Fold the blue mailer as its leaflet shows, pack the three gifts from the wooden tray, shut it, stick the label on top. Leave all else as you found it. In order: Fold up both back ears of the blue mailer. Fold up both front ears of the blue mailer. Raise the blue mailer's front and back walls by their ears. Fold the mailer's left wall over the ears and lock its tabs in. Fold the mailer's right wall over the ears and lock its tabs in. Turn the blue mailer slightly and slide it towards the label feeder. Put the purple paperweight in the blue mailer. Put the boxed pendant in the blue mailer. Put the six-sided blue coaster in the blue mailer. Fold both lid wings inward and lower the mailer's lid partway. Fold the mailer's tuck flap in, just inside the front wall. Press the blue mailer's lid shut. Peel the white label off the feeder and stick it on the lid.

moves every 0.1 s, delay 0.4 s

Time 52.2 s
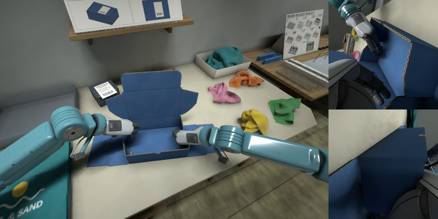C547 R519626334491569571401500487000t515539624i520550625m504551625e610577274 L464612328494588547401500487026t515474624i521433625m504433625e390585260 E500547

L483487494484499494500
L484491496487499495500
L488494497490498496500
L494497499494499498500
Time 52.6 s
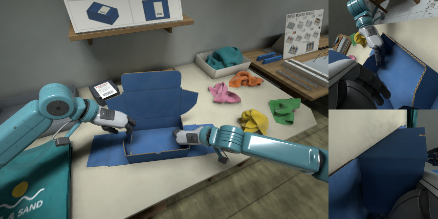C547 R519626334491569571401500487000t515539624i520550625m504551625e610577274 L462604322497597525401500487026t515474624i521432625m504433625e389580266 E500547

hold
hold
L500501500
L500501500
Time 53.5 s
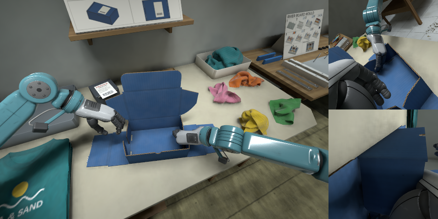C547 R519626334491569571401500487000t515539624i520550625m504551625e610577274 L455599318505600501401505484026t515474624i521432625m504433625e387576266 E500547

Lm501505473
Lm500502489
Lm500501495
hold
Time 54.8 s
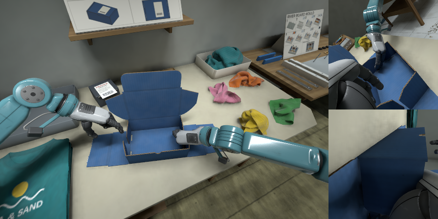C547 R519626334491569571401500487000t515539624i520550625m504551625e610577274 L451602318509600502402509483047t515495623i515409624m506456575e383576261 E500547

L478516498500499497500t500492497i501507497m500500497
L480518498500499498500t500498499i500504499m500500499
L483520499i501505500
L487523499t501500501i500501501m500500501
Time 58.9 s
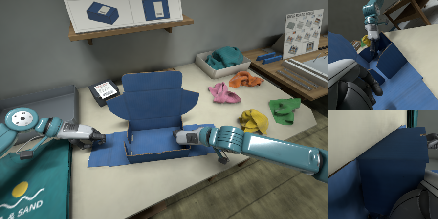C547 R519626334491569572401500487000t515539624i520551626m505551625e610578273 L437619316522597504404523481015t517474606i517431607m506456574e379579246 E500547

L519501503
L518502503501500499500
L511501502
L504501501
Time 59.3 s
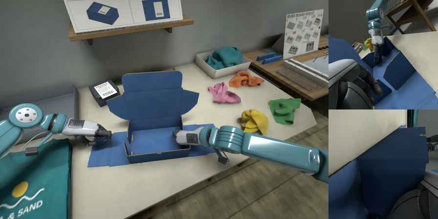C547 R519626334491569572401500487000t515539624i520551626m505551625e610578273 L443615317524597505405524481016t517475606i517431607m506456574e381580249 E500547

hold
hold
L500500500
L498499500
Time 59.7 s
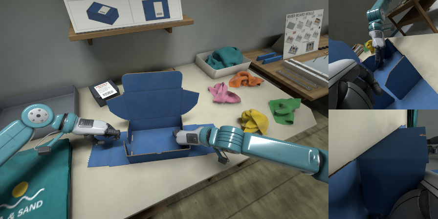C547 R519626334491569572401500487000t515539624i520551626m505551625e610578273 L450616318525597505405526481016t517475606i517431607m506456574e384583251 E500547

L494499500
L489498499499500501500
L484497499499500502500
L481496499499500502500
L480496498500500503500
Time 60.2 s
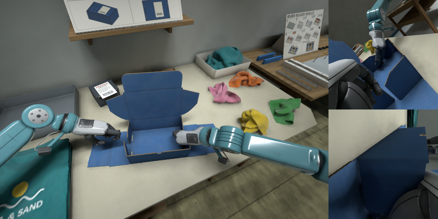C547 R519626334491569572401500487000t515539624i520551626m505551625e610578273 L450616318525597505405526481016t517475606i517431607m506456574e384583251 E500547

L480496498500500503500
L480496498499500502500
L480500498499500502500
L480504498
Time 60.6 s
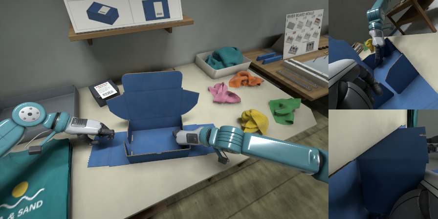C547 R519626334491569572401500487000t515539624i520551626m505551625e610578273 L445614317524597505405524481016t517475606i517431607m506456574e381580249 E500547

L483510499
L488516500
L493520499e500502497
L496521500
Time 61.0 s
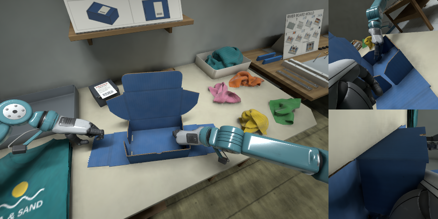C547 R519626334491569572401500487000t515539624i520551626m505551625e610578273 L436613316521598504404521481016t517475606i517431607m506456574e378576247 E500547

L496520500
L497518500
L498515500
L499510500
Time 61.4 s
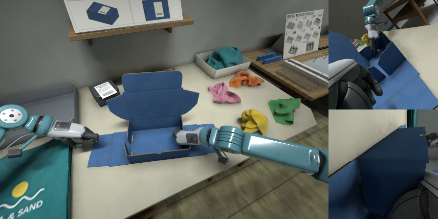C547 R519626334491569572401500487000t515539624i520551626m505551625e610578273 L430619315520598504404520481016t517475606i517431607m506456574e377576245 E500547

L499506501
Rt503529486m500490494
hold
Rm500491495 L500500500
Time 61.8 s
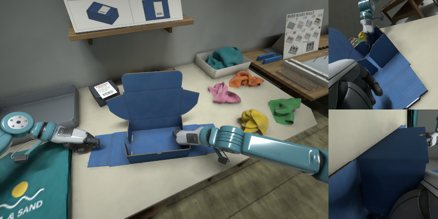C547 R519626334491569572401500487000t515539624i520551626m505551625e610578273 L429626315520598504404520481016t517475606i517431607m506456574e378578244 E500547

Rm501493496
L500502500
L502509500
L504516500
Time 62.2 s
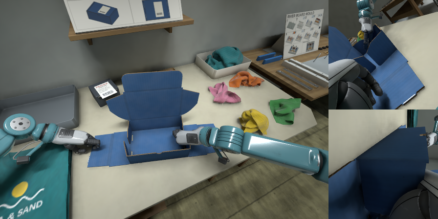C547 R519626334491569572401500487000t515539624i520551626m504551625e610578273 L428628315520598504404520481016t517475606i517431607m506456574e379579244 E500547

L505513500
L506505501
L508503501
L508503501
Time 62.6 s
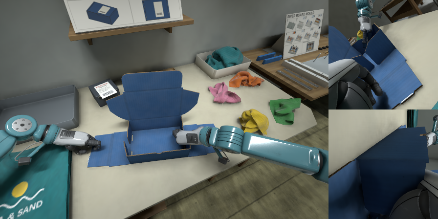C547 R519626334491569572401500487000t515539623i520551626m503551625e610578274 L429630315520598504404520481016t517475606i517431607m506456574e379580244 E500547

L506502500
L504501500t500501500
L503500500t500501500
hold
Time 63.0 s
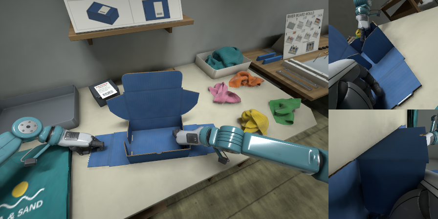C547 R519626334491569572401500487000t515539623i520551626m503551625e610578274 L431631315519598504404520481016t517475606i517431607m506456574e380581245 E500547

L502499500t501500500
L502497500t501499500
L502496501
L501495501t501498500
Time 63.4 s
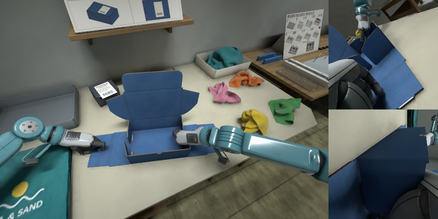C547 R519626334491569572401500487000t515539623i520551626m503551625e610578273 L432631315519598504404519481018t516476606i517431607m506456574e381582245 E500547

L502494501
L502493501t501497499
L503492501
L504490501500501499500
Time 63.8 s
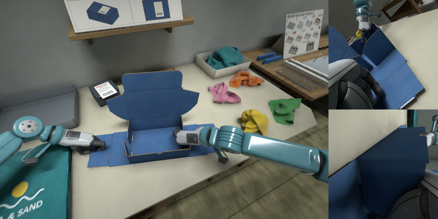C547 R519626334491569572401500487000t515539623i520551626m503551625e610578273 L432630315519598504404520481018t517477607i517431607m506456574e381581245 E500547

L505488501t500496498
L507487501500500499500
L509486501500500498500t500495498
L511485501t500497499
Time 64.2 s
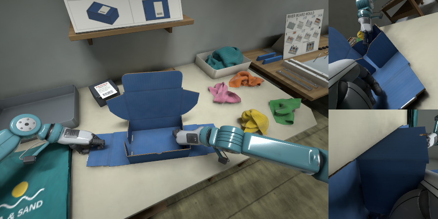C547 R519626334491569572401500487000t515539623i520551626m503551625e610578273 L433627315519598504404520481019t518477607i517431607m506456574e380580245 E500547

L511485502500500499500t499501501
Rt502528487i499479490 L513486502500500499500
L515489502500500498500
L517492502t500501500
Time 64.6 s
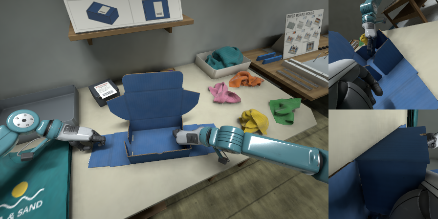C547 R519626334491569572401500487000t515539623i520551626m503551625e610578273 L435622316521598504404522481015t518474606i517431607m506456574e379579246 E500547

L518495503501500499500
Ri498480490 L519498503501500499500
L519500503500500498500
L518502502
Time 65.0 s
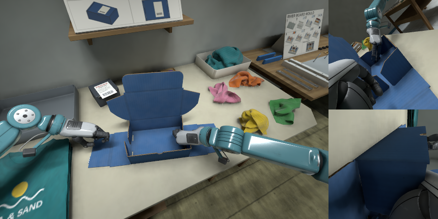C547 R519626334491569572401500488000t515539623i521551626m503551625e610578273 L440617316523597504405523481016t517475606i517431607m506456574e380579248 E500547

Ri498482491 L511502502
L504501501
hold
Ri498479490 L500500500
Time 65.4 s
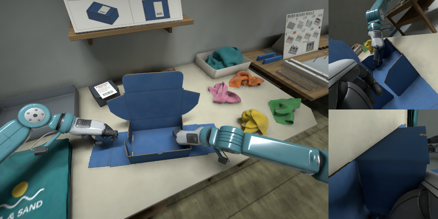C547 R519626334491569572401500488000t515539624i521551626m503551625e610578273 L449615317525597505405525482016t517475606i517431607m506456574e383582250 E500547

hold
L498500500
Ri497481491 L494499500
L488498499500500501500
L484497499500500502500
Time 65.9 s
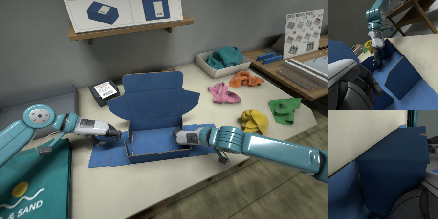C547 R519626334491569572401500488000t515540623i521552626m503551625e610578273 L451616318525597505405526482016t517475606i517431607m506456574e384583251 E500547

L482496499500500502500
L480495498499500503500
L479496498499500503500
L479497498499500502500
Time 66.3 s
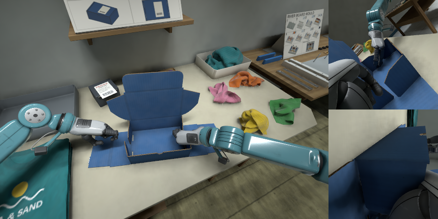C547 R519626334491568572401500488000t515539624i522551626m503551625e610578273 L448615317524597505405525482016t517475606i517431607m506456574e383582250 E500547

L480500498499500502500
L481504498
L484510499
L488515500
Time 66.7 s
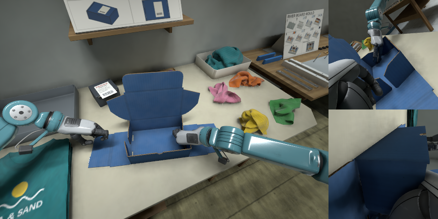C547 R519626334491568572401500488000t515539624i522551626m503551625e610578273 L439613316521598504404521481016t517475606i517431607m506456574e379578248 E500547

L492519500
L495521500
L497521500
L497518500
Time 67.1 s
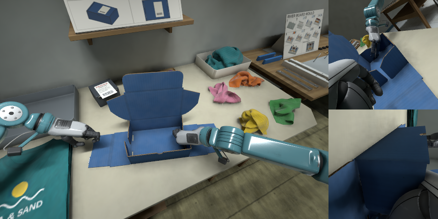C547 R519626334491568572401500488000t515539624i522551626m503551625e610578273 L432616315519598504404520481016t517475606i517431607m506456574e377576246 E500547

L498514500
L498510500
L499507500
hold
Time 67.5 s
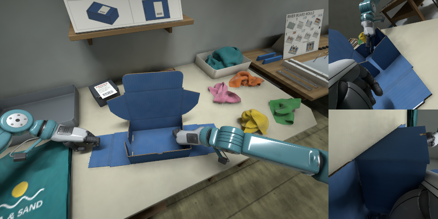C547 R519626334491568572401500488000t515539624i522551626m503551625e610578273 L430624315520598504404520481016t517475606i517431607m506456574e378578244 E500547

hold
hold
L501508500
L503515500
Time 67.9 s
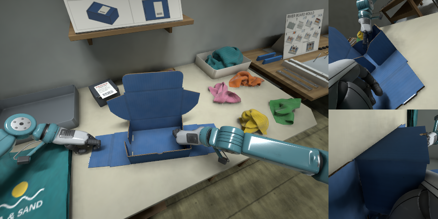C547 R519626334491568572401500488000t515539624i522551626m503551625e610578273 L429628315520598503404520481016t517475606i517431607m506456574e379580244 E500547

L505513500501499500500
L506505501
L507503501500500500500
L508502501e501500503
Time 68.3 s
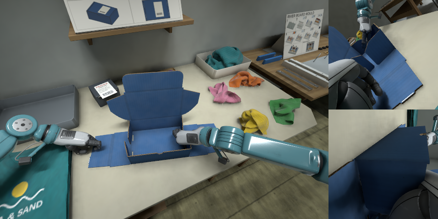C547 R519626334491568572401500488000t515539624i522551626m503551625e610578273 L429630315519598503404520481016t517475606i517431607m506456574e380580244 E500547

L506501501
L504501500t500500501
L502500500
L502499500
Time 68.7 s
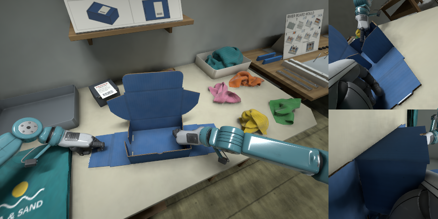C547 R519626335491568572401500488000t515539624i522551626m503551625e610578273 L431631315519598505404519481016t517475606i517431607m506456574e381582244 E500547

L502498501t501500500
L502497501
L501496500
L501495500t500498499
L502495501
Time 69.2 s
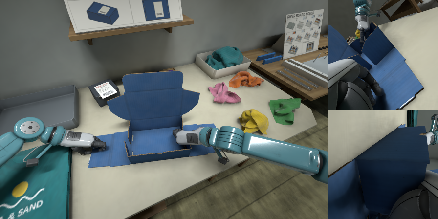C547 R519626335491568572401500488000t515539624i522551626m503551625e610578273 L433631315519598504404519481017t517476607i517431607m506456574e381581244 E500547

L502494501500500499500
L503492501t500497499
L504490501
L505488501500500499500
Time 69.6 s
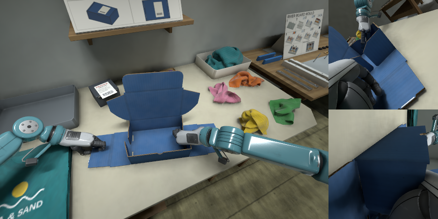C547 R519626334491568572401500488000t515539624i522551626m503551625e610578273 L433630315519598504404520481018t517477607i517431607m506456574e380581244 E500547

L507486501
L510485501500500498500t500496498
L512485502t500495498
L514485502500501498500
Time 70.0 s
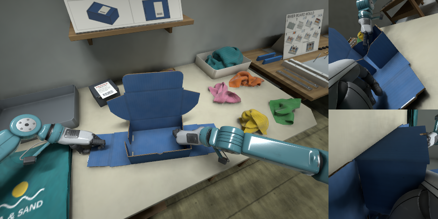C547 R519626335491568572401500488000t515539624i522551626m503551625e610578273 L433627315520598504404520481018t517477607i517431607m506456574e380580245 E500547

Rt501528486i496480490 L516486502
L518489503500500498500t499495499
L519493503
L521497503501500498500
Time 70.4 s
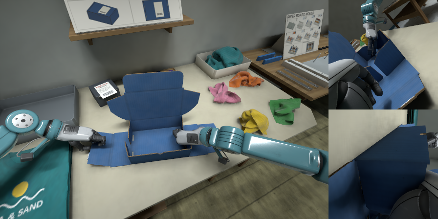C547 R519626335491568572401500488000t515539624i522551626m503551625e610578273 L436621316521598505404522481018t517477606i517431607m506456574e379579245 E500547

L522500503
L521504503500500498500
L519506503t500501503
L513506502t500504504
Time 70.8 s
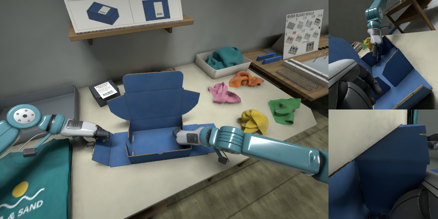C547 R519626335491568572401500488000t515539624i522551626m503551625e610578273 L442615316523597505405523481016t517474604i517431607m506456574e380579248 E500547

Lt500506505
Lt500505503
hold
Lt501503502
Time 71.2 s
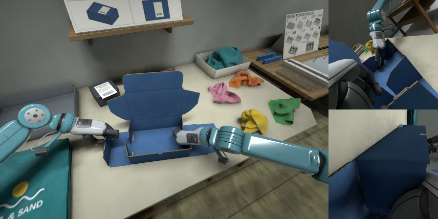C547 R519626335491568572401500488000t515539624i522551626m503551625e610578273 L450615317525597506405526481010t517468602i517431607m506456574e383582251 E500547

hold
Lt501500500
hold
Lt500498499
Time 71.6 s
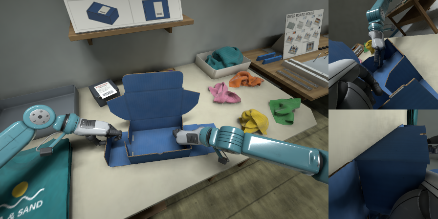C547 R519626335491568572401500488000t515539624i522551626m503551625e610578273 L452616317525597506405526481017t516475607i517431607m506456574e384583251 E500547

hold
R501508500 Lt500498498
R501510500 Lt500498498
Lt500498498
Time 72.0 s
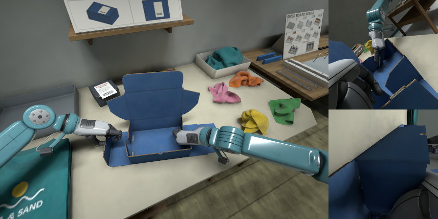C547 R519626334491568572401500488000t515539624i522551626m503551625e610578273 L452616317525597506405526481019t517478608i517431607m506456574e384583251 E500547

Rt504528486i496479489m501490495 Lt500498499
hold
hold
Lt500498500
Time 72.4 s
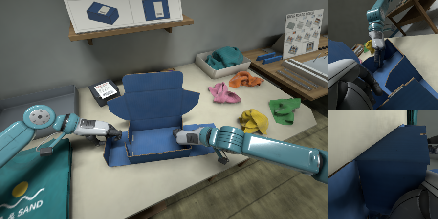C547 R519626335491568572401500488000t515539624i522551626m503551625e610578273 L452616318525597506405526481018t517476607i517431607m506456574e384583251 E500547

Lt500500501i500502500
L500502500500500502500i500505500
L499503500499500504500t500501500
L499504500499499505500i500505500
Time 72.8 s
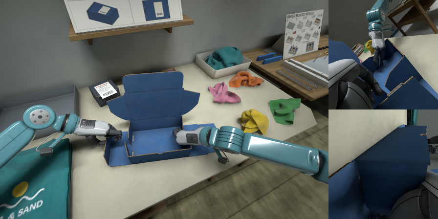C547 R519626335491569572401500487000t516538624i522550625m502550624e610578273 L452616318525597506405526481017t517475606i517431607m506456574e384583251 E500547

L500503500499499505500i500505500
L500504499499499506500i500505500
L500504499498499506500i500505500
L500503500498499506500i500505500
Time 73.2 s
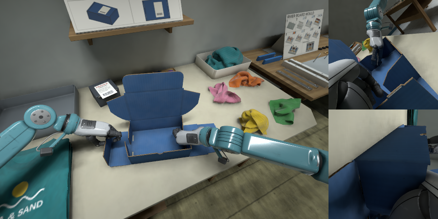C547 R519626335491569572401500487000t516538624i522550625m502549624e610578273 L451616317522597505404522481015t517476606i517435608m506456574e384583252 E500547

L500503500499499506500i500505500
L503504500499499507500i500505500
L507503501498500509500i501505500
L511504502497500512500i501505499
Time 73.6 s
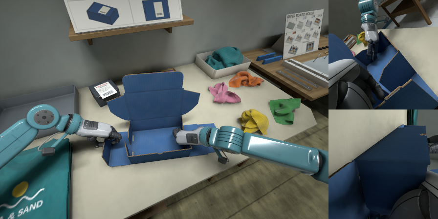C547 R519626335491569572401500487000t516538624i522550625m502549624e610578273 L451618317513599503403514479013t517476606i518440608m506456574e384582253 E500547

L513505503497500514500t501497500i501503498m500500499
L513505502497500514500t501491498i501506495m500500497
L513504502497500514500t501485495i502510492
L511504502497500512500t501485494i502511493m500500497
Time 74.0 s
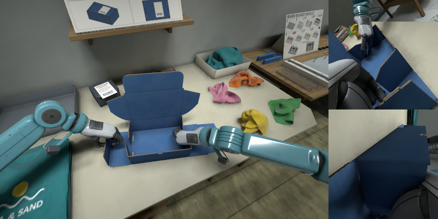C547 R519626335491569572401500487000t516538624i522550625m502549624e610578274 L452619317502600501402502478010t516476606i519446608m506457574e385582256 E500547

L510503502498500509500t502485492i502509496m500500497
L507502502499500504500t502482489i502510495m500500497
Li502511493m500500497
Li503512491m500500497
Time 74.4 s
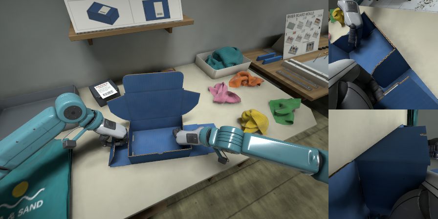C547 R519626335491569572401500487000t516538624i522550625m502549624e610578274 L455620317484599497404483478003t517472607i520452603m506455573e392583266 E500547

Lt502485488m500500497
Lm500500497
hold
L504500501i503513490m500500497
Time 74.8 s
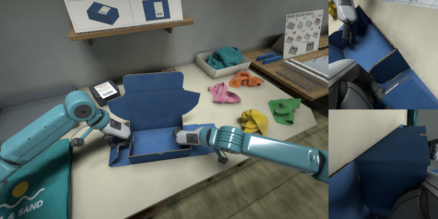C547 R519626335491569572401500487000t516538624i522550625m502549624e610578274 L457621317475597495406474478000t517469609i520452606m506455569e395583270 E500547

L506498502500500497500
L508495502501500495500
L507489502502501491500
L505484501502501488500
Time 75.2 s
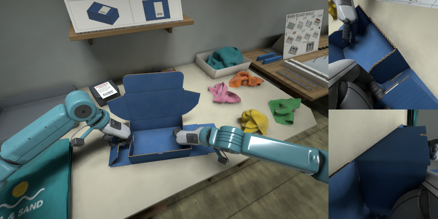C547 R519626335491569572401500487000t516538624i522550625m502549624e610578274 L457621317475597495406474478000t517469609i520452606m506455566e395583270 E500547

L505479501502501485500
L507476501503501484500
L510476502503501484500
L513478502502500485500t502486489i504515487m500500499
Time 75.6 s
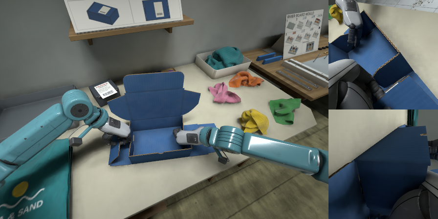C547 R519626335491569572401500487000t516538624i522550625m502549624e610578273 L458618318481598497404481478001t517469609i520451607m506455564e395583269 E500547

L515481503502500486500
L516484503502501487500
L517487503502501489500
L516491503501500490500t501487491
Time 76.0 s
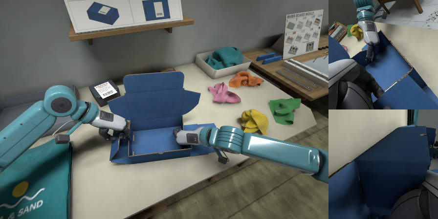C547 R519626335491569572401500487000t516538624i522550625m502549624e610578274 L461609318500600501402500478001t517468609i519450608m506455564e391582266 E500547

L512495502501500493500
hold
hold
Li504517486
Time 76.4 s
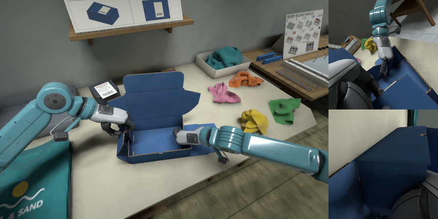C547 R519626335491569572401500487000t516538624i522550625m502549624e610578274 L467602319514599504404515478001t517468608i519449607m506455563e392583266 E500547

hold
hold
hold
Lt501489494i503514489
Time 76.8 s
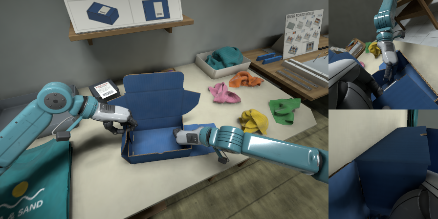C547 R519626335491569572401500487000t516538624i522550625m502549624e610578274 L469600319517598505404518478001t517468608i519450607m506455563e392584266 E500547

Lt501491495i502512492
Lt501498504i499501508m500504510
L501504501t501517515i498475520m499493540
Lt497534515i497452516m498465558
Lt498539509i500453507m498439548
